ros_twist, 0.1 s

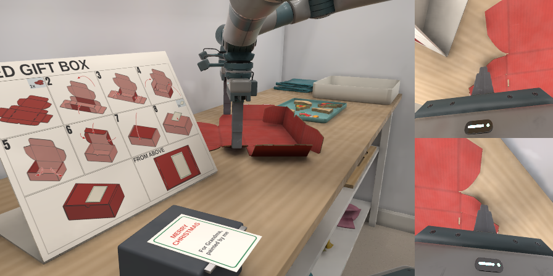R 750 -134 35, 0 -2 -100, 42 -91 2, 0. L 591 205 37, -1 1 -100, 43 -91 -1, 0. Base. Camera 298 1039 315, 39 -87 -29, -91 -41 0

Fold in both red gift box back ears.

right_twist: {linear: {x: -0.039, y: 0.060, z: 0.077}, angular: {x: 0.00, y: 0.00, z: 0.00}}
right_gripper: {position: 0.000}
left_twist: {linear: {x: 0.023, y: -0.055, z: 0.072}, angular: {x: 0.00, y: 0.00, z: 0.00}}
left_gripper: {position: 0.000}
cmd_vel: {linear: {x: 0.000, y: 0.000}, angular: {z: 0.00}}
